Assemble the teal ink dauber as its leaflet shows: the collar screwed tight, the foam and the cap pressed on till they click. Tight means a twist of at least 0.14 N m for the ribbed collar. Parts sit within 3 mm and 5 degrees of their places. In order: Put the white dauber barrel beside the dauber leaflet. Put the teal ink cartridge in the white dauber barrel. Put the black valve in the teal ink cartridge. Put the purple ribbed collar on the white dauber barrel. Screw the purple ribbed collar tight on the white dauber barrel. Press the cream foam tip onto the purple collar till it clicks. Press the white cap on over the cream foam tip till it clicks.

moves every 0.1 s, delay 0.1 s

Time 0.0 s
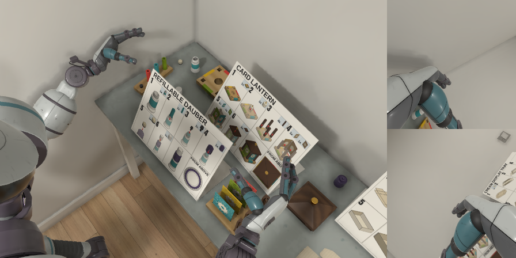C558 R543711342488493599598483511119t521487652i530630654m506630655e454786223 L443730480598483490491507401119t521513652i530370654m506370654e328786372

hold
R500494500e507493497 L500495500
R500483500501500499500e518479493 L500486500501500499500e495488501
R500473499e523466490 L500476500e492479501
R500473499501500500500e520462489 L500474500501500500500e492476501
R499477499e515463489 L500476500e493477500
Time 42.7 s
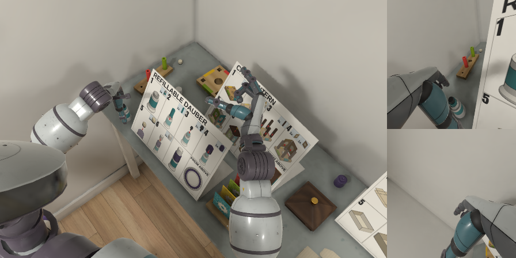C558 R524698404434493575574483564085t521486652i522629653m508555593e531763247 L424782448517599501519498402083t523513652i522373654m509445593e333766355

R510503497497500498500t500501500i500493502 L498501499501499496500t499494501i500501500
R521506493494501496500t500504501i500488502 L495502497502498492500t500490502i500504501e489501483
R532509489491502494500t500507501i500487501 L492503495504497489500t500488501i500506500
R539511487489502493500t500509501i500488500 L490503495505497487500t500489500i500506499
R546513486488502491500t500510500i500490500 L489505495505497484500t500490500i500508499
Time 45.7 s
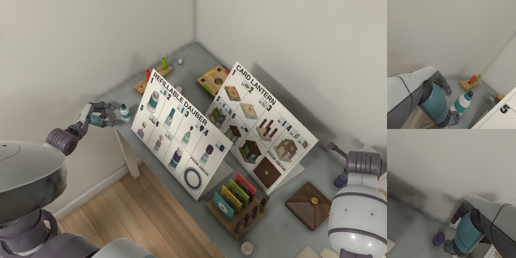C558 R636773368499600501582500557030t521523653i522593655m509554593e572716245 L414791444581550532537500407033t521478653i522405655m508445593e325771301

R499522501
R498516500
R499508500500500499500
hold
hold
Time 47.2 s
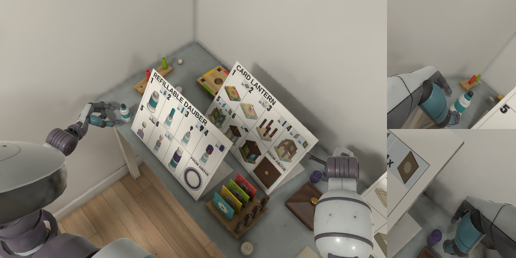C558 R621781372501600500568499574030t521523653i522593655m509554593e570720243 L414791444581550532537500407033t521478653i522405655m508445593e325771301

hold
hold
hold
R497497501500497500500
R494495501500493500500
R491493502500490500500
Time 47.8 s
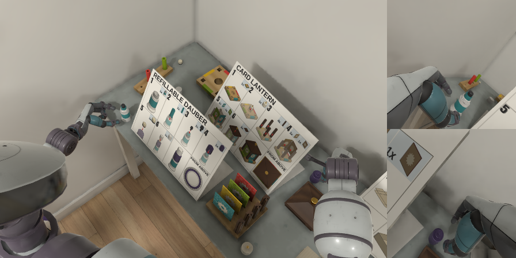C558 R620781373500600501565499576030t521523653i522593655m509554593e570719242 L414791444581550532537500407033t521478653i522405655m508445593e325771301

R489493502500489500500
R489495502500491500500
R490499502500493500500
R494506501
R498509500
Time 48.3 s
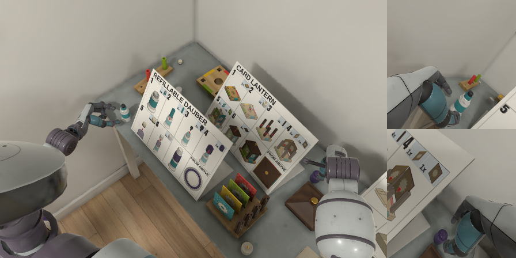C558 R615779374501600501552499585030t521523653i522593655m509554593e571717241 L414791444581550532537500407033t521478653i522405655m508445593e325771301

R500507500
hold
hold
hold
R500508501500499500500 L507503503
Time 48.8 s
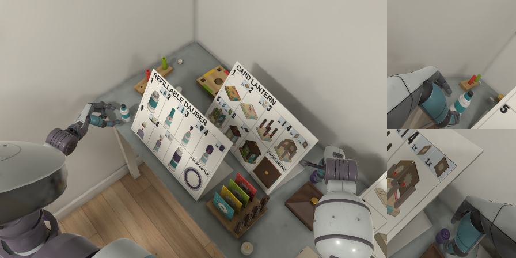C558 R615781374501600501552499586030t521523653i522593655m509554593e571718241 L414791444581550532537500407033t521478653i522405655m508445593e325771301

R501517502 L514506506
R501522502 L517507508500500501500
R501520502 L517507507
R500514500 L514505506
R500510499 L509504504
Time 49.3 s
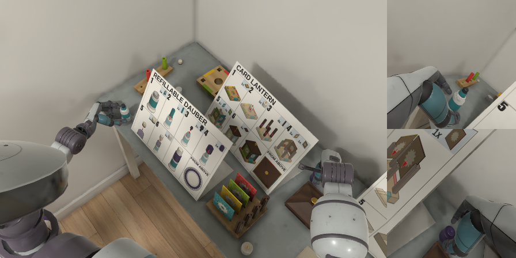C558 R615791375501600500551499586030t521523653i522593655m509554593e569722243 L422795447580551531536500407033t521478653i522405655m508445593e333775304

L504501502
R499502500 L501501500
hold
Rt500504500i500497500 Lt500496500i500503500
Rt500506500i501493500 Lt500493500i500507500
Ri500495500 Lt500490500i501510500
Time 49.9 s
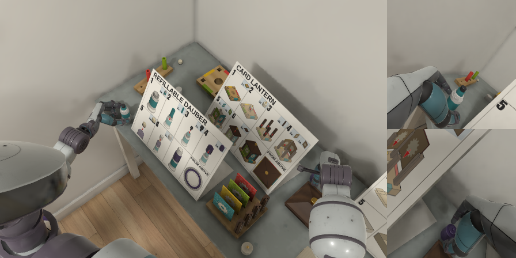C558 R615792375501600501551499586029t522524653i522592655m509554593e569722243 L423795447580551532536500407031t521477653i522406655m508445593e334776305

Rt500504500i500495500 Lt500490500i501511500
Rt500503500i500496500 Lt501493499i501507499m500500499
Rt500503500 Lt501482495i502518495m500501496
Rt500499500i500499500 Lt503471490i505528490
Rt501511498i502489498m500500498 Lt503469489i505530489m500500496
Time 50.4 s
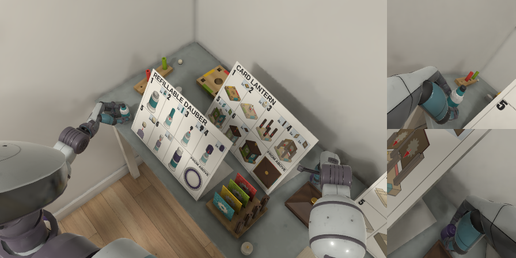C558 R615792375501600501551499586020t522530653i522585655m509554593e569722243 L423795447580551532537500407016t522467653i523417654m508446592e334776305

Rt502523494i504477493m500499496 Lt503469489i505532488m500500496
Rt503529491i505471490 Lm500500496
Rt502525493i504475492m500500496 Lt504470490i506531489m500500496
Rm500500496 Lt504472491i505530490m500500496
Rt502523494i503477493m500500496 Lt503473491i504528490m500500496
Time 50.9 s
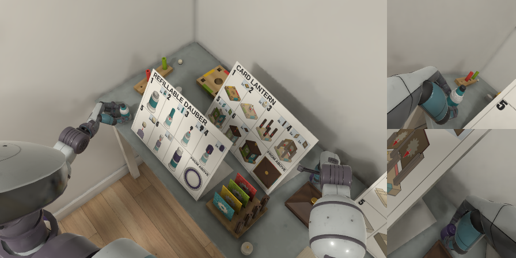C558 R615792375501600501551499586016t522532653i524583654m509554588e569722243 L423795447580551532537500407014t521465653i524417654m509446584e334776305

Rt501521495i502479494m500500496 Lt504475492i503527491m500500496
Rt501519495i502481495m500500496 Lt503476493i504525492m500499497
R500494500t501516496i502483496m500500496 Lm500499498
R499484499t501515496i502485496m500500497 Lt503477493i504524493
R498471497t501513497i502486496m500501497 Lm500499499
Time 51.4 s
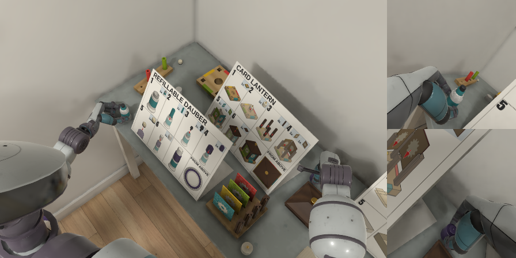C558 R615791374501600500551499586016t522532653i523583655m509554582e569722243 L423795447580551532537500407015t521466653i523417654m509445580e334776305

R496460494t501512498i502488497e505487489
R494452493t501511498m500502499
R492449492t501513497i502487497 L500501500
R492447491 L500503500
R492446491 Lt503478494
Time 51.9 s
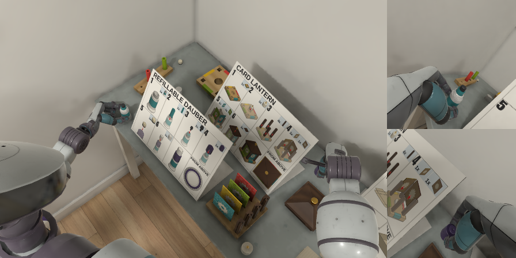C558 R612769372501600501551498586018t522531653i523583655m509556579e572714237 L423795447580550532536500407015t521465653i524416655m509444579e334775305

R492446491
R491446492
R487447493
R480450495
R471455498500497500500
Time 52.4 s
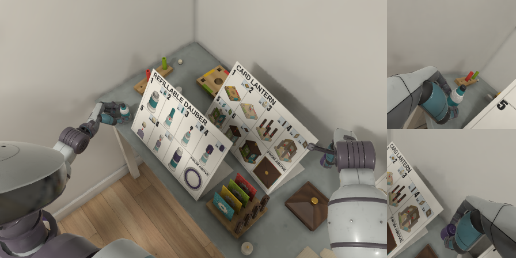C558 R606740367501600501551498586018t522531653i523583655m509556579e576702231 L423795447580550532536500407015t522466653i524417655m509444579e334775305

R461463502501492500500
R454473506502488499500
R449484509502487499500
R446491511502486499500
R445494512502485499500e499510512 L500501500
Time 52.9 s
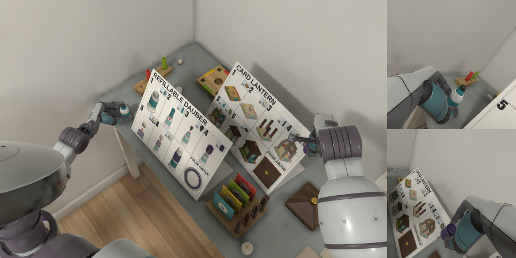C558 R585723369503600504537495593018t522531653i523583655m509556579e577698231 L423795447580550532536500407015t522466653i524417655m509444579e334775305

R446495512502486499500
R445496512502486499500
R446495512503486499500
R446495512503485499500
R446495511502485499500
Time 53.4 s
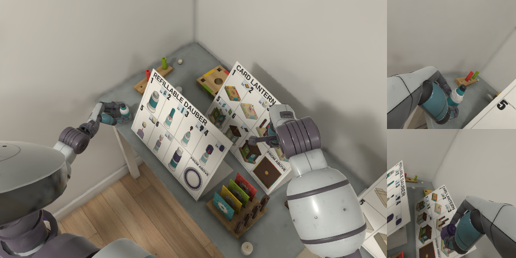C558 R555720376506599510511490599018t522531653i523583655m509556579e577703239 L423795447580550532537500407015t522466653i524417655m509444579e334776305

R446496511502486499500
R446496512502486499500
R446497512502486499500
R446498513503486499500
R447501515503486499500
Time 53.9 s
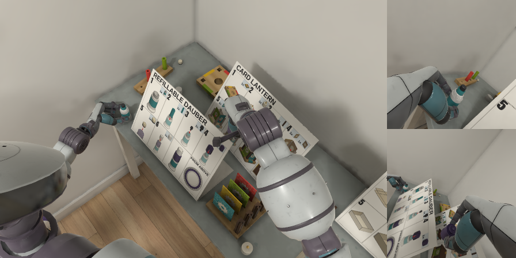C558 R526718383506599515484486598018t522531653i523583655m509556579e575708254 L423795447580551532537500407015t522466653i524417655m509444579e334776305

R449504518501487499500e487517541
R450508521499490500500
R451512524498492501500
R453515526498493501500
R456518527497494501500
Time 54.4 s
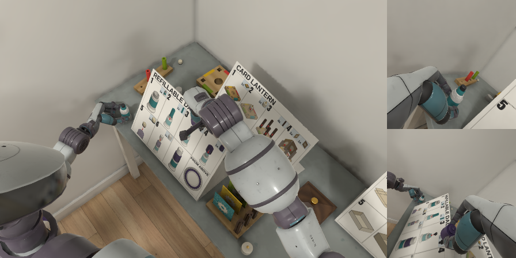C558 R498721394503599516464486592018t522531653i523583655m509556579e569716278 L423795447580551532537500407015t522466653i524417655m509444579e334775305

R457520528497494500500
R457520529497494500500e473513542
R457521529497495501500e473510540
R457521528497495501500e481496538
R458521528498494500500e481492537
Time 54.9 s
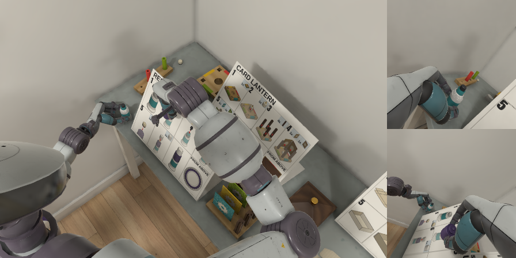C558 R472733411501600509453492588018t522531653i523583655m509556579e554721306 L423795447580551532537500407015t522466653i524417655m509444579e334775305

R458520529498494501500e481489538
R458522529497494501500e479488537
R459522530498495501500e473494536
R459522530498495501500e473491535
R460524529498495501500e478478536
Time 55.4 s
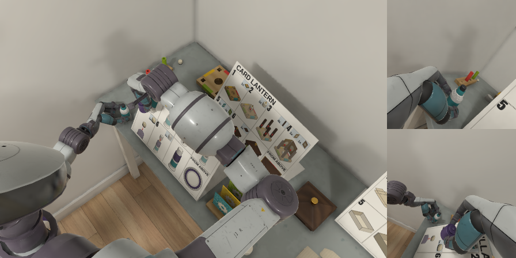C558 R449745427499600503444497583018t522531653i523583655m509556579e541716327 L423795447580551532537500407015t523466653i524417655m509444579e334776305

R463523531e480467537
R467525531501499501500e478471533
R471526529501499501500e477477528
R477524525e477490521
R483523519
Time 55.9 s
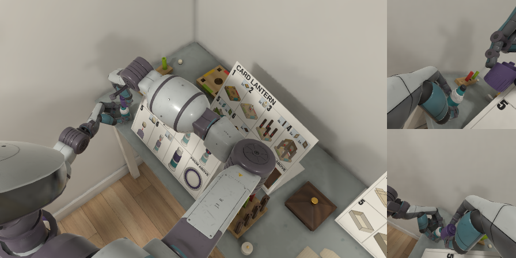C558 R431758444499600501440498580018t522531653i523583655m509556579e528702345 L423795447580551532537500407015t523466653i524417655m509444579e335775305

R490519512
R496508506
hold
R501500500
hold
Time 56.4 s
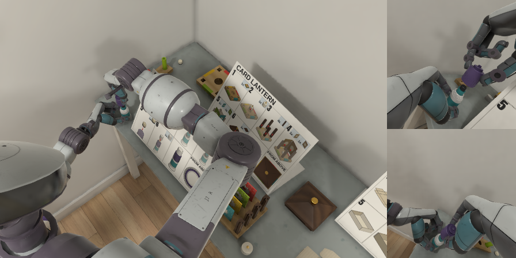C558 R427764448499600502440498580018t522531653i523583655m509556579e524705347 L423795447580550532537500407015t523466653i524417655m509444579e334775305

hold
R500507502499500500500
R500512504498500500500
R500511503
R500506501
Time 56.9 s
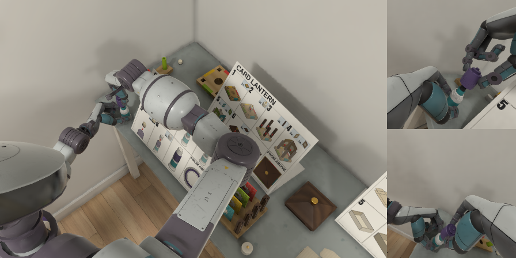C558 R427768449499600500440499580018t522531653i523583655m509556579e523706347 L423795447580550532537500407015t523466653i524417655m509444579e334775305

R500504500
R500504500
R500506500
R500510500
R500511500 Lt502479494i503523493
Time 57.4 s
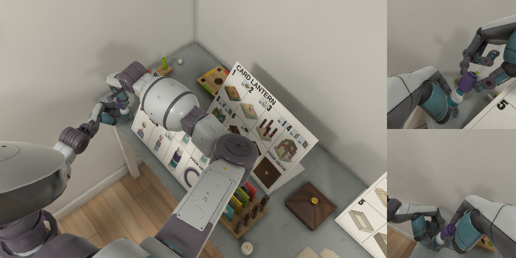C558 R427770449499600501440499580018t522531653i523583655m509556579e522707347 L423795447580550532537500407015t523466653i524417655m509444579e334775305

R500511500
R500510501
R500509500
R500505500
hold
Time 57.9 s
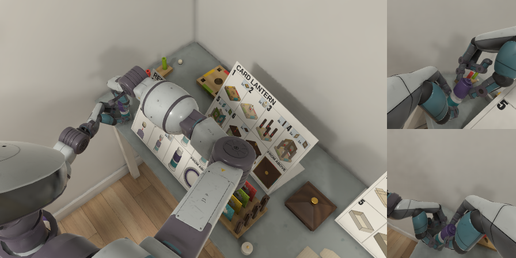C558 R427776449499600501440499580018t522532653i523583655m509556579e521710346 L423795447580550532537500407015t523466653i524417655m509444579e334775305

hold
hold
R500501500
R500502500
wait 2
R500502500500506500500
R500502500500515500500
R500502499500525500500
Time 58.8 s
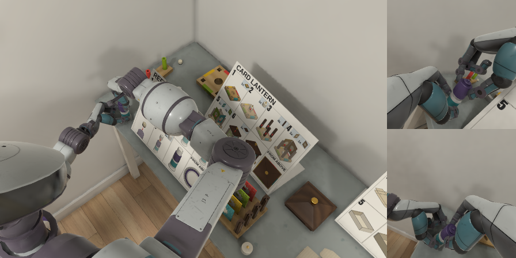C558 R427776449498600501445499584018t522532653i523583655m509556579e521710346 L423795447580550532536500407015t523466653i524417655m509444579e334775305

R500502500500533500500e489519496
R499501500501539499500t502514497i502485496
R499501500501545499500
R499501500501549499500e461522506
R498501500501550499500e458505516
